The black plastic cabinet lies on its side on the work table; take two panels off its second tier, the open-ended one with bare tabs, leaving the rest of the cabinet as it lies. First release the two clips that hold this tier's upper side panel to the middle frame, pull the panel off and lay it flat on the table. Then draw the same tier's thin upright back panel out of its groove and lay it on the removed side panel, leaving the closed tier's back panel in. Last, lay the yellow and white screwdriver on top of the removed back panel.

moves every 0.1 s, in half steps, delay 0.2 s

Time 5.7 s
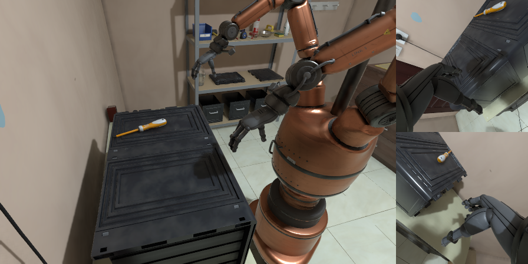C536 R512590484501600500403501475080t513490603i518589604m503590605r489590602e602510508 L539591365501600500597500525081t513510603i518411604m503411605r489410602e632509371

hold
Lr500501500
Li501500500r500515501
Li502500500m501500500r500540492
Lm502500500r502553468
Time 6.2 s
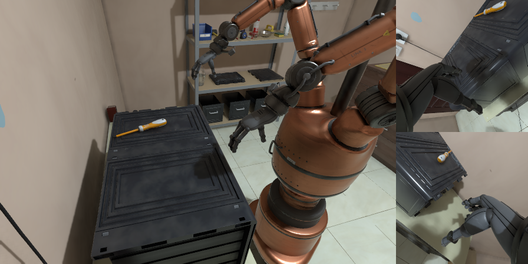C536 R512590484501600500403501475080t513490603i518589604m503590605r489590602e602510508 L539591365500600500597500525081t513510603i518411604m503411605r489411602e632510371

Lr502540454
hold
hold
Lr500500494
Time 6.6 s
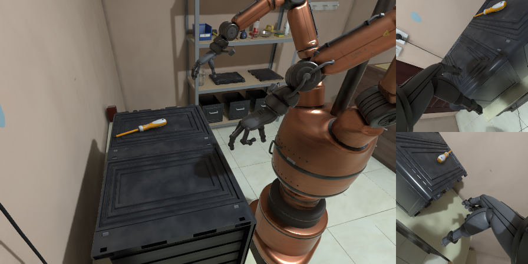C536 R512590484501600500403501475080t513490603i518589604m503590605r489590602e602510508 L539591365500600500597500525081t513510603i520411604m505411605r491466566e632510371

hold
Rr500499500
Ri501500500m501500500r500485501
Ri502500500r501459492
Rm502500500r502447467
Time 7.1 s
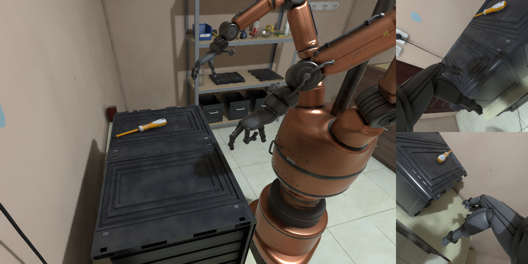C536 R512590484501600500403501475080t513490603i518589604m503590605r489590602e602510508 L539591365500600500597500525081t513511603i520411604m505411605r491467556e632510371

Rr502461457
Rr502483465
Rr501497484
Rr500499494
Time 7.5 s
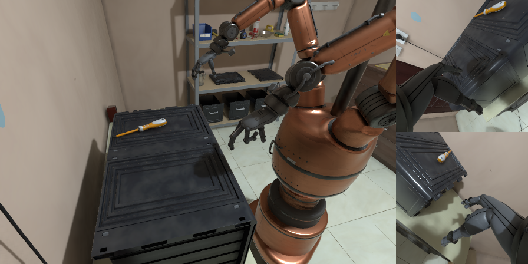C536 R512590484501600500403501475080t513490603i520589604m505590605r491536575e602510508 L539591365500600500597500525081t513511603i520411604m505411605r491467555e632510371

R501498498r500500496
R492500483499498504500 L490500499499504504500
R484504467496494507500r500501498 L476502498500508508500
R473508445495490511500 L462506496499510510500
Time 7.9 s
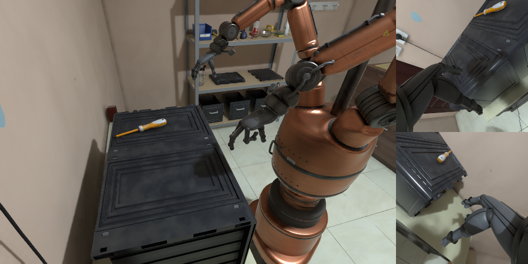C536 R512590484501600500403501475080t513489603i520589604m505590605r492533558e602510508 L539591365500600500597500525081t513511603i520411604m505411605r491467555e632510371

R465510431494488513500 L452508495500512515500
R459510419494486515500 L441510495499516518500
R458510415492484516500 L433510495499520520500
R457512412491484518500 L429510494499520520500
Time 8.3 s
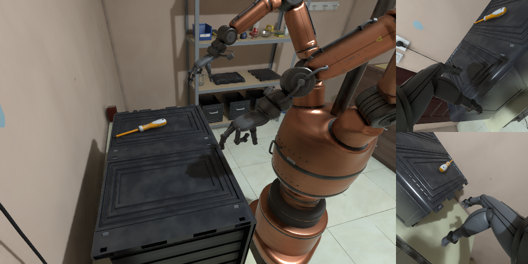C536 R507591473494600496405493469080t513489603i520589604m505590605r492534556e597512505 L531592364493600500598507518081t513511603i520411604m505411605r491467555e627512369

R455512412491486518500 L429512494499520520500
R456512410491486518500 L429512496498520522500
R458512410493484519500 L429512494500520523500
R457512412493484519500 L433512495501520521500
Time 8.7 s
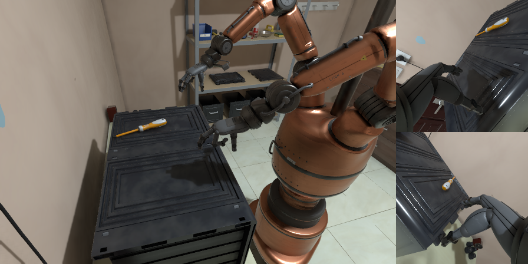C536 R497594454482598489411479459080t513489603i520589604m505590605r492534556e587516498 L515595363478598501598522503081t513511603i520411604m505411605r491467555e618520363

R457512414492486516500 L439512494499518518500
R462514426492488514500 L453516496500512515500
R468518442494490513500 L466522495499508510500
R477528463496492507500 L478530498
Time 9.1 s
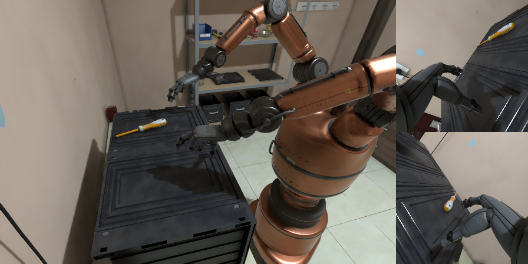C536 R487596435471594481420466451080t513489603i520589604m505590605r492534556e576523490 L500597362464593505593536489081t513511603i520411604m505411605r491467555e611534351

R483538479497496503500 L486536498499502504500
R487542493 L490534499
R490536497499500502500 L494530498
R496522499 L498518499
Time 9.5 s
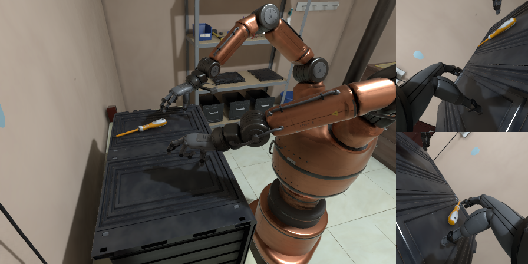C536 R481602426467592477425460448080t513489603i520589604m505590605r492534556e569531485 L494603362460591506590541485081t513511603i520411604m505411605r491467555e606543347

hold
hold
hold
hold
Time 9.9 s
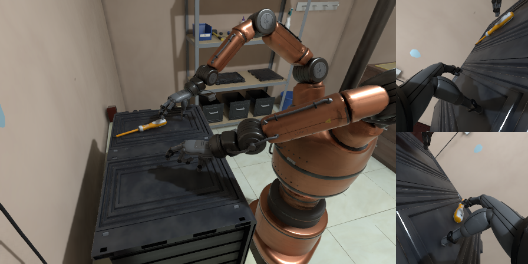C536 R479608425467591477425459448080t513489603i520589604m505590605r492534556e567534483 L493608361460591506590541485081t513511603i520411604m505411605r491467555e605546347

hold
hold
L502496501
hold
hold
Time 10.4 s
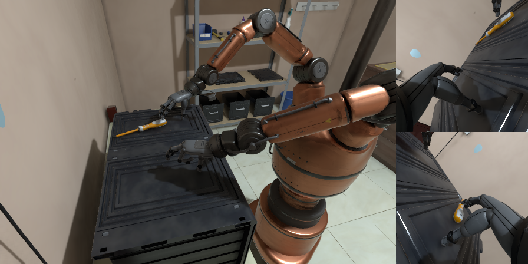C536 R479608425467591477425459448080t513489603i520589604m505590605r492534556e567534483 L493608361460591506590541485081t513511603i520411604m505411605r491467555e605545347

L500500500
R500500500
R500502500 L500502500
R500504500
hold
R502504501 L502500501
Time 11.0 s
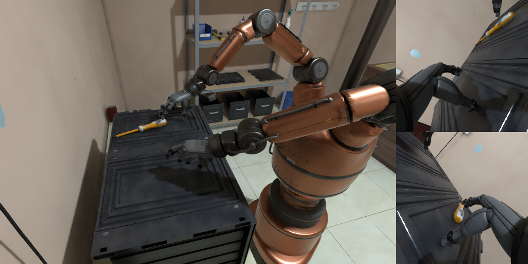C536 R479608425467591477425459448080t513489603i520589604m505590605r492534556e567534483 L493608361460591506590541485081t513511603i520411604m505411605r491467555e605545347

R502504501 L502502501
R500504500
R500504500
R504506501 L504502501
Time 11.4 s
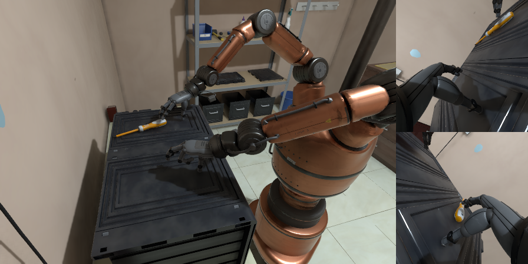C536 R479608425467591477425459448080t512490603i520589604m505590605r492534556e566534483 L494608361460591506590541485081t513511603i520411604m505411605r491467555e605545347

R514506504 L512502503
R521504506 L519502505
R525504507 L523502506
R527504507t502497499 L527502507
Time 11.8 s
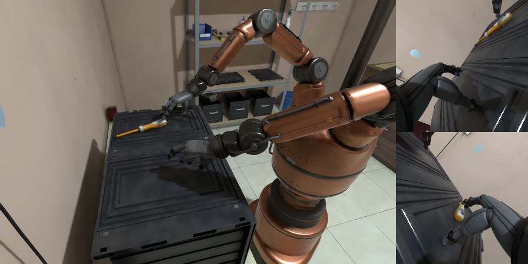C536 R481609426467591477425459448080t512492604i520589604m505590605r492534556e567533483 L495608362460591506590541485081t513510603i520411604m505411605r491467555e605544348

R535504509t502496499 L535502507
R543504509 L541502509
R547504510t502494498 L547502510t502505499
R549504511 L549502511t503508498
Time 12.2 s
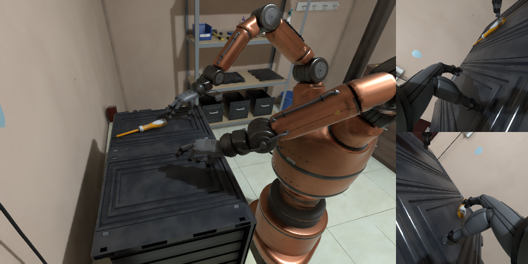C536 R487608427466591477425459448080t511493604i520589604m505590605r492534556e570529483 L501608363459591506590541485081t511505605i520411604m505411605r491467555e608539349

R545504510t503493498 L545502510t503510497
R539504508 L533502507t503510497
R535504509 L517504505t503510497
R533504509t502495498 Lt503509497
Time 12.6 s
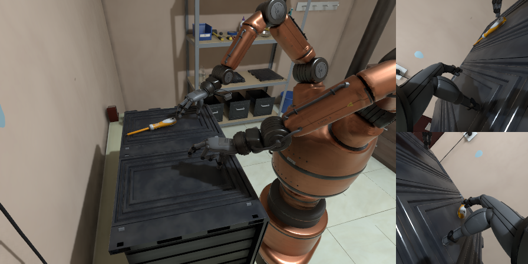C536 R496608429466591477425459448080t512490603i520589604m505590605r492534556e575524484 L510608365459591506590541485081t512507604i520411604m505411605r491467555e612532352

R531504508t502493498 Lt503508497
R524504504 L510502503
R514504504 L524502504
Rt502493498 L535502507
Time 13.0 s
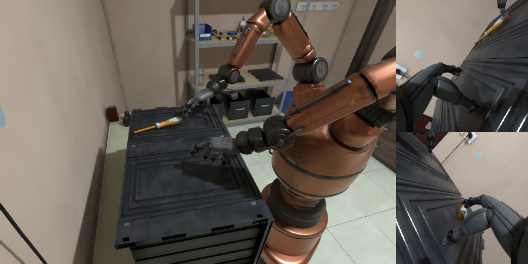C536 R502608430466591477425459448080t513491604i520589604m505590605r492534556e578521485 L512608366460591506590541485081t514513602i520411604m505411605r491467555e614531352

L541502509t501505498
R504504501 L543502511
L541502511
R511504505t499492497 L530504510
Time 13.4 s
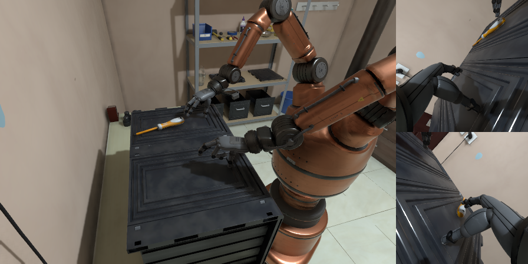C536 R502608430466591477425459448080t514491604i520589604m505590605r492534556e579521485 L518608367459591506590541485081t511509604i520411604m505411605r491467555e617527353

R521504508 L515502506t504506498
R525504507
R527504507t498496498
R521504506t499496498 L500502500t501501500
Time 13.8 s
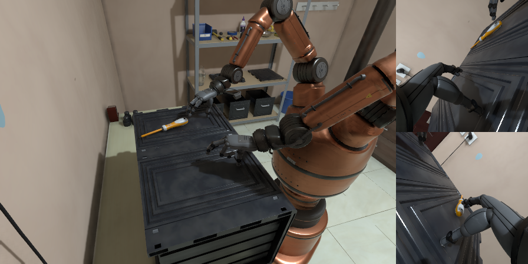C536 R505608431467591477425459448080t514488603i520589604m505590605r492534556e579520485 L523608368460591506590541485081t514514602i520411604m505411605r491467555e620525354

R510504503t500496498 L496502499
R500502500 L494502498t499499500
L494502498t499497501
Rt500497499 Lt498495502
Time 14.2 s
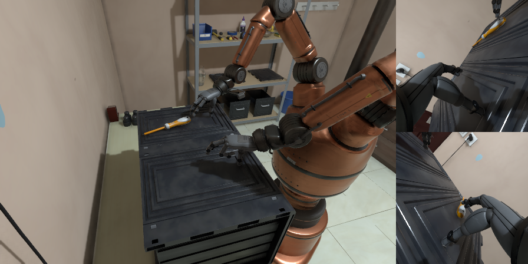C536 R508609432467591477425459448080t512488602i520589604m505590605r492534556e581519485 L523608368460591506590540485081t515516601i520411604m505411605r491467555e620525354

R499502502t501498500 Lt497495502
Lt497494502
Rt501499500
R500494500 Lt498495501
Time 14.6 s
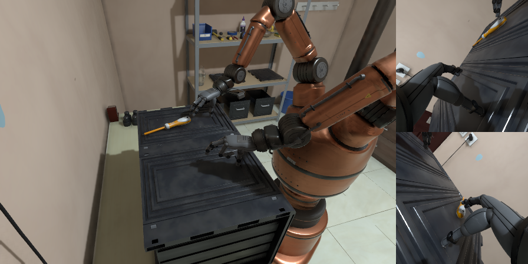C536 R508609432467591477425459448080t513487602i520589604m505590605r492534556e581519485 L523608368460591506590540485081t514513602i520411604m505411605r491467555e620525354

R500474500t500500499
R498452499499498502500t500501500
R494436498501494502500t500503501
R489444493507484506500t500505502i500498501m500498500
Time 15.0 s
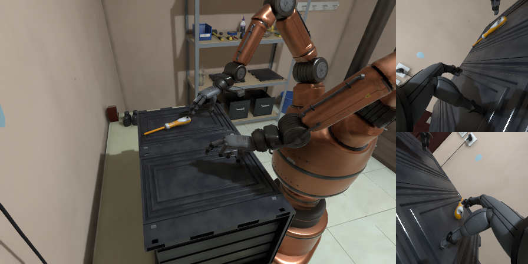C536 R508605432467591477425460448080t513486602i520589604m505590605r492534556e582518486 L522608368460592506590540485081t512510603i520411604m505411605r491467555e620525354

R478470488514468510500
R472490488515464512500t500505501i500496501
R476500496510474509500t500517503i500491502m500493501r500500498 Lt500501500
R487500494507480506500t500506502i500498501m500497501r500500499
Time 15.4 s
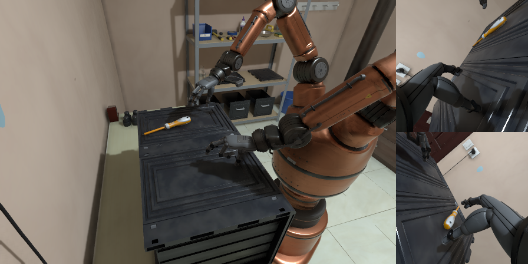C536 R505596430466591478437460434080t513491604i520587605m505588605r492534556e585517492 L523608368460591506590541485081t512509603i520411604m505411605r491467555e619525354

R491502494507484506500t500519503i500491502m500489501r500500498
R491502496505484505500t500492498i500503499m500501499r500500501
R492506492505484503500 Lt501501499
R489506495507484504500t500489497m500503499
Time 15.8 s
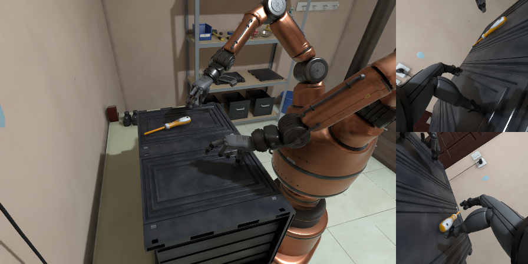C536 R502596429464591478449461423062t513505607i520580607m505581606r492534554e579522500 L522608368460591506590541485081t512509604i520411604m505411605r491467555e619525354

R487504493507484506500t500498500i500501500m500498500
R481494501506486510500t500512502i500494501m500492500r500500498 Lt501499500
R484494498506482508500t500505501i500497501m500498500r500499500
R485498494506480508500t500513501i500494501m500495500r500500498 Lt502497501
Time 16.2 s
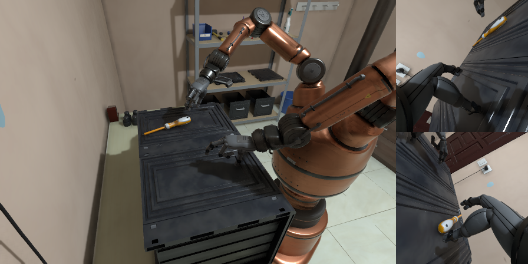C536 R499597428464591478460464416075t513496605i520584606m505582605r492534555e571537513 L522608368460591506590540485081t512510603i520411604m505411605r491467555e619525354

R485502494507480506500t500493498i500502499m500504500r500500501 Lt502497501
R480502491512474509500t500495499m500499500 Lt502497501
R471504486517460515500t500506500i500497500m500494500r500500499
R465506483521452516500t500500499i500498499m500498500r500500501
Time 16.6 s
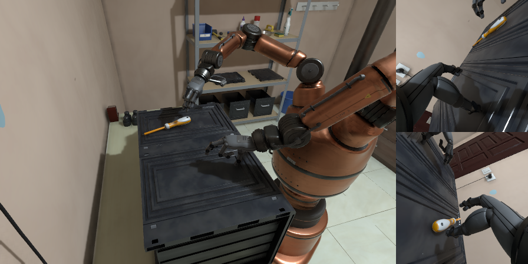C536 R496597427462590478475467409064t513503606i520580606m505579605r492534554e565554520 L522608368460591506590540485081t513508603i520411604m505411605r491467555e619525354

R465508484521450516500t500511501i500495501m500495500r500500499
R465506484522448518500t500496499i500499499m500501500r500500501
R465508484522448518500t500505500i500497500m500495499
R467506485521454516500t501516498i500491500m500489498r500500498
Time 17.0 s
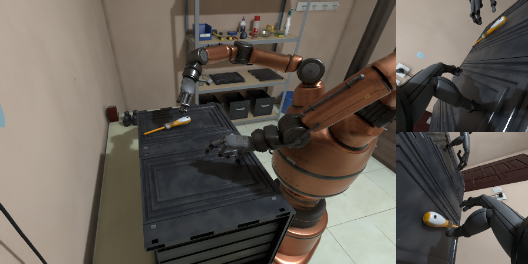C536 R488598424460589476512479403057t513506606i520577606m505575605r492534555e557569512 L522608368460591506590540485081t514507604i520411604m505411605r491467555e619525354

R472506488517460515500t500499499i500498500m500499500r500500501
R477504492513468512500t500498499i500498499m500500501r500500501 Lt500499500
R483502495510476509500t499490499i500502499m500506501
R488500497507486506500m500503500
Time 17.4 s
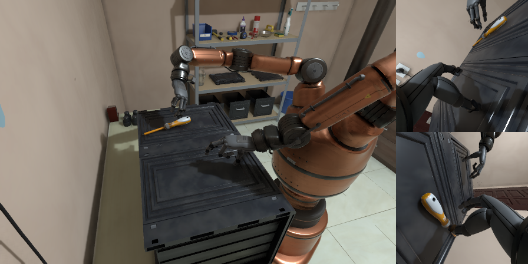C536 R481599420458587474545495411045t513512605i520572606m505570605r492534554e552572492 L522608368460591506590540485081t514506604i520411604m505411605r491467555e619525354

Rt500497500
R498500501
Lt499499500
hold
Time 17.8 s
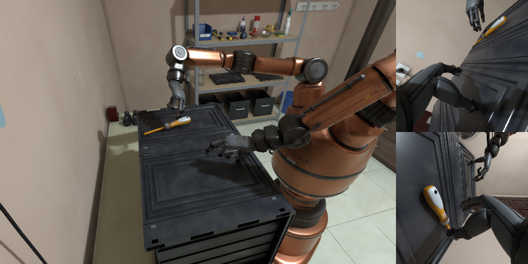C536 R479599420458587473553500415055t513505604i520573605m505574605r492534555e552571479 L522608368460591506590540485081t514506603i520411604m505411605r491467555e619525354

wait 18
Lt499499500
hold
hold
Lt499500500
hold
hold
hold
hold
hold
hold
hold
hold
Lt500500501
Lt500500501
Lt501500500
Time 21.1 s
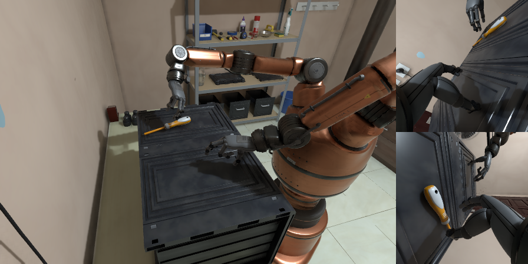C536 R479599420457587474552500415056t513505605i520573605m505574605r492534555e552571479 L522608368460591506590541485081t513505603i520411604m505411605r491467555e619525354

Lt500500499
R503508497 Lt500501499
R504520493t500501500i500499500m500499500
R504528493502500501500t500504500i500497500m500498500
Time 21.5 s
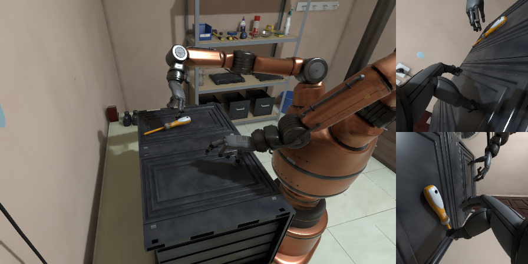C536 R479599420457587474552500415056t513505605i520573605m505574605r492534555e552571479 L522608368460591506590541485081t513505604i520411604m505411605r491467555e619525354

R503530495t500506500i500496500m500497500r500500498
R503530497t500502500i500498500m500499500r500500499
R501528498t500505500i500496500m500497500r500500498
R500526500i500496500m500495500r500500501
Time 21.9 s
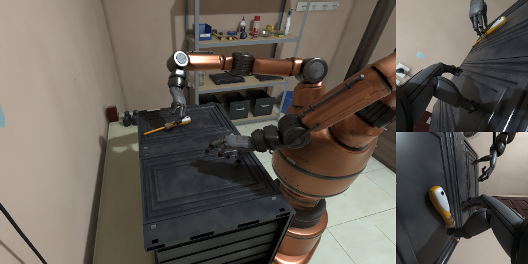C536 R480605418457587474552501415049t513509605i520570605m505572605r492534555e551573481 L522608368460591506590541485081t513505603i520411604m505411605r491467555e619525354

R500524500t500503500
R500518500t500502500m500499500
R500508500t500505499i500497500m500498499r500500498
Rt500502500i500500501m500498500r500500501 Lt501500500
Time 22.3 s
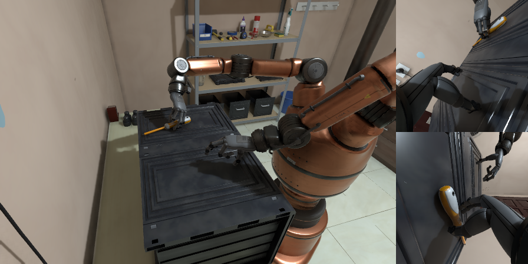C536 R480611418457587474552500415042t513512605i520566605m505567605r492534555e551576483 L522608368460591506590541485081t513505603i520411604m505411605r491467555e619525354

Rm500499500r500500501
Rt500503500i501496500m500496500
Rt500504500i501495500m500495500
Rt500504500
Rt500504500i500495500m500496500 L500500500
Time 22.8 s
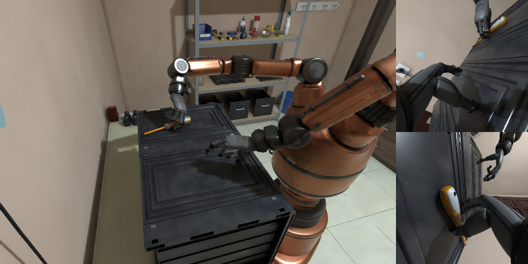C536 R480611418457587474552500415037t513515604i519565606m505566605r492534556e551577483 L522608368460591506590541485081t513505603i520411604m505411605r491467555e619525354

Rt500504500i500494500m500496500
Rt500504500i500494500m500496500
Rt500504500i500494500m500496500
Rt500504500i500494500m500496500
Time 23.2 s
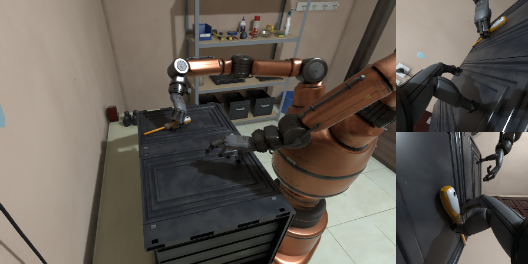C536 R480611418458587474552500415027t513520604i520560606m505560605r492534556e551577483 L522608368460591506590541485081t513505603i520411604m505411605r491467555e619525354

Rt500504500i501494499m500496500
Rt500504500i501494499m500496500
Rt500499500i501497500m500496500
Rt500502499i500499500m500499500
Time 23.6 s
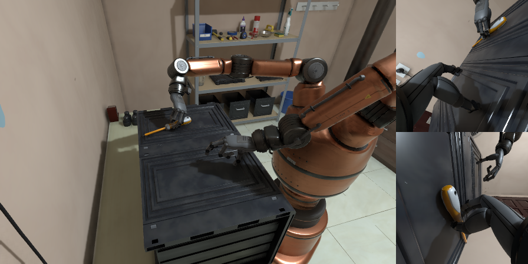C536 R480611418457587474552500415018t513524605i519554606m505555605r492534556e551577483 L522608368460591506590541485081t514505603i520411604m505411605r491467555e619525354

Rt500507498i499498499m500499499r500500498
hold
Rt500508498i500497499m500498499r500500497
Rt500506499
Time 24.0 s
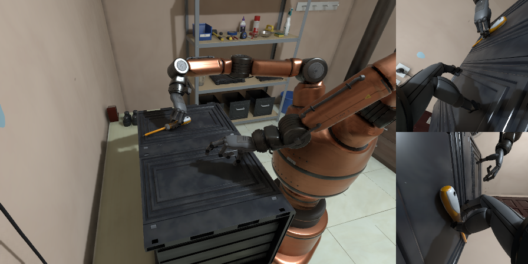C536 R480611418457587474552500415017t513523604i520552605m505554605r492534555e551577483 L522608368460591506590541485081t514505603i520411604m505411605r491467555e619525354

Rr500500498
Rt501506499r500500498
hold
hold
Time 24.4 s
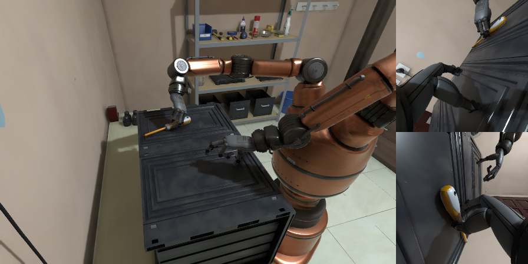C536 R480611418457587474552500415016t513525604i520552605m505554605r492534552e551577483 L522608368460591506590541485081t514505603i520411604m505411605r491467555e619525354

Rr500501498
hold
hold
hold
hold
Lt500501500
hold
hold
hold
hold
hold
hold
Lt499500500
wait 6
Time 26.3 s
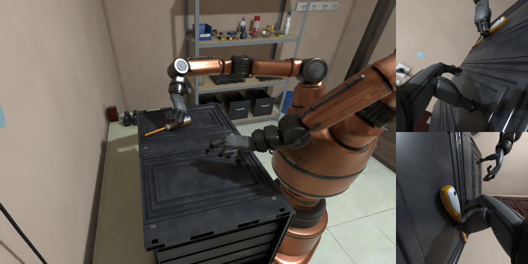C536 R480611418457587474552500415016t513525604i520552605m505554605r492535549e551577483 L522608368460591506590541485081t513505604i520411604m505411605r491467555e619525354

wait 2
Rt501508498i499496499m500496499
R499500502t502512496i499493498m500494498
R499490502t502514496i499492498m499493498r500501499
R500476500t502514496r500501498
R505470497500504500500t501510497i499494498m500496498e502492509
R511476499500510500500
R518486501499522502500t501511497m500496498
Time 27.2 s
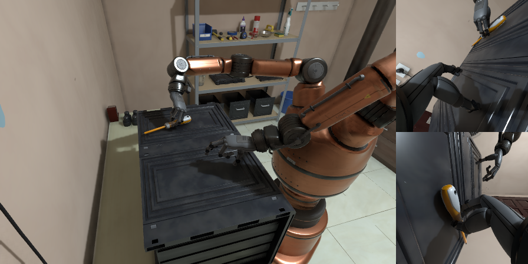C536 R480609418457587474552500415014t514525604i520552606m505553605r492536548e551576483 L522608368460591506590541485081t513505604i520411604m505411605r491467555e619525354

R529492499499534502500t501513496i499493498m500495498 Lt500501500
R544496499498546499500t501514496i499492498m499494498
R553494495498552499500e524442575
R555496494498554499500e527424548
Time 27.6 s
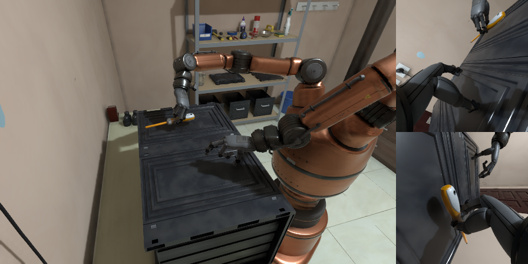C536 R484606418453586482538501408015t514525604i520552605m505553605r492536547e552574495 L522608368460591506590541485081t513505604i520411604m505411605r491467555e620525354

R556498492498556499500m500494498e531400516
R553498493498554499500e534392490
R551496495498552499500
R549498494499550498500
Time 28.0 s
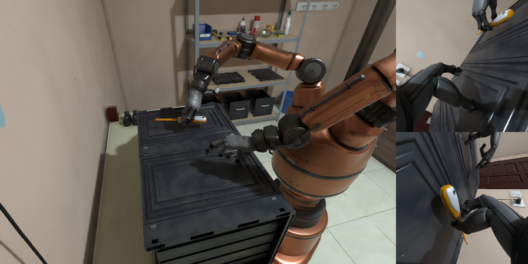C536 R494606418449586501499501400014t514525604i520552606m505553605r492536547e558557505 L522608368460591506590541485081t513505604i520411604m505411605r491467555e620525354

R547498496499550498500e520448464
R538498496498546499500
R530500497498538499500
R521504499498524499500t500512496i498493497m500495498
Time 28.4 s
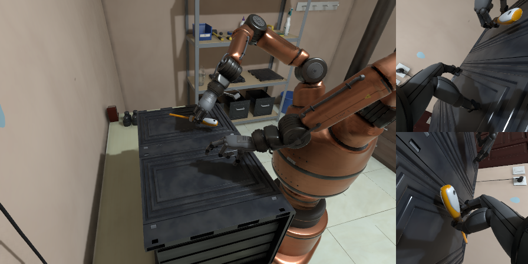C536 R505606418453586520463501407014t514525604i520552606m505553605r492536547e564541499 L522608368460591506590541485081t513505604i520411604m505411605r491467555e619525354

R513510499498512499500t500510498i498494498m500496499
R504514499t500510497
R502518499501502498500
R502520501
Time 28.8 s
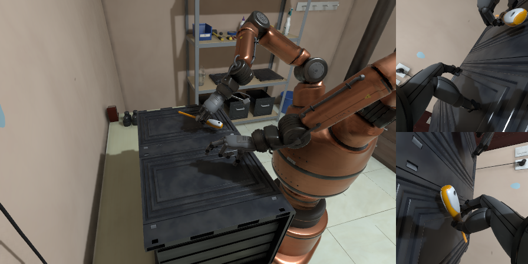C536 R510607418458586527445500416014t513525604i520552605m506553605r492536547e564539495 L522608368460591506590541485081t513505604i520411604m505411605r491467555e619525354

R500520500t501509497i500494498
R500514500t500505499i500497499m500498499
Rt500499500i500501500m500501500
R502506501500500500500t500498500i500503500m500503500
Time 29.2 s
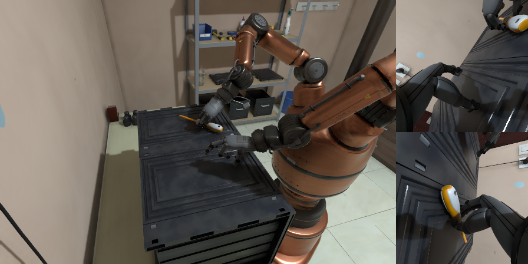C536 R510611418459587528444500417015t513525604i519552605m506553605r492536547e563541494 L522608368460591506590541485081t513505604i520411604m505411605r491467555e619525354

Rt500496500i500506500m500505500
Rt500490499i500515500m500511500r500499502
Rt500489499i500518500m500510500r500499504
Rt500493500i501518500r500498505
